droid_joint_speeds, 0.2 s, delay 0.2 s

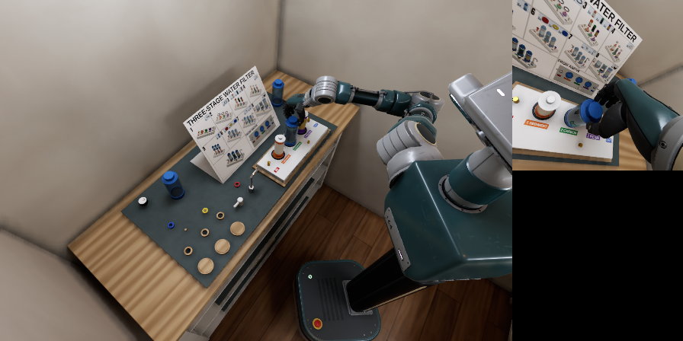R joints -62 44 65 124 46 -70 44, 243 -558 184, -1 1 -100, 63 -78 -2, 46, tips 15 16 124, 21 78 125, 4 77 125, -13 78 121, -28 79 109. Torso joints 766. Base. Camera 429 215 954, -2 -57 -82, -100 5 0

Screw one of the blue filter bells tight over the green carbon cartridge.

[0.48, 0.02, 0.07, -0.56, 1.26, -0.41, -2.44, 0.52, 0.000, 0.000, 0.000, 0.000, 0.000, 0.000, 0.000, 0.000, 0.000, 0.000, 0.000, 0.000, 0.000, 0.000, 0.000, -0.002, 0.000, 0.000, 0.00]
